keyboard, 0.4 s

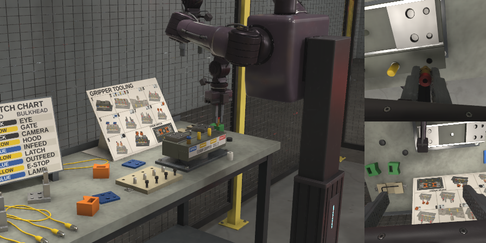R 42 257 2108, 0 100 0, -62 0 -79, 110. L 151 517 2005, 0 100 -1, 78 1 63, 16. Base. Camera 657, 0 25 97, 100 -1 0

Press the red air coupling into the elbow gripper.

R> a1 s1 L> d7 f18 w6 e1 x15
